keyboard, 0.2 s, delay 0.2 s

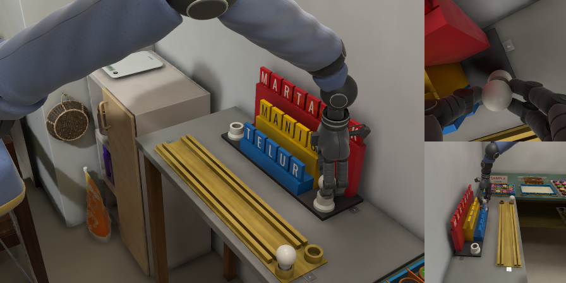R 278 756 990, 5 99 13, 8 12 -99, 33, tips 0 -29 176, 15 28 178, -15 27 177. Camera 841, 0 54 84, 100 0 0

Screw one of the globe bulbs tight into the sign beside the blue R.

> e21 x15 thumb 0 1 0
